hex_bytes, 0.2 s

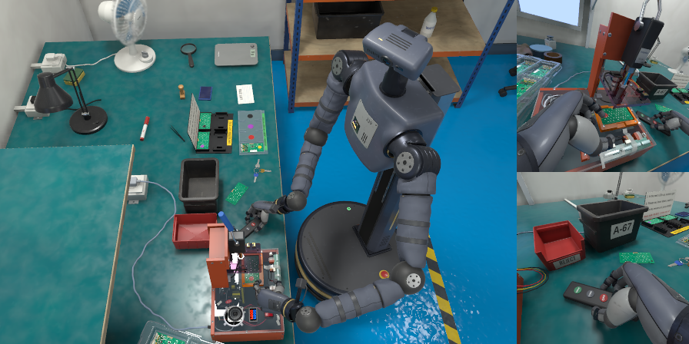R -30 1525 863, -41 81 -41, -70 1 72, 22, tips 14 21 124, 14 71 126, 7 45 63, -10 43 55, -22 41 51. L 24 1395 579, -5 63 78, 100 3 4, 22, tips 15 -21 124, 15 -72 125, 7 -44 74, -10 -41 66, -21 -39 59. Base. Camera 1542, 0 81 59, 100 0 0

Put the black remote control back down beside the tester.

82C7F97C0800800800BD08007D78037FE82780480080080080080080080080080082A6B091A7F482D7EEC788077F1807807804807800800800800800800800800800800800800
